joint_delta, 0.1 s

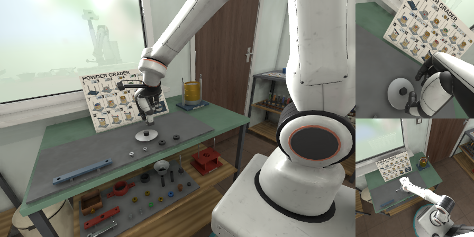R joints -9 6 122 -51 29 56, 608 41 77, -1 -1 -100, 94 -33 -1, 20, tips 24 37 155, 24 96 156, 9 61 105, -14 58 94, -30 55 84. Torso joints 405. Base. Camera 56 403 392, 63 -64 -43, -73 -68 -6

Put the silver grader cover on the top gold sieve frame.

R487522514445477583499t500500499i500499499m500500500r500499499l500500500 B500500500
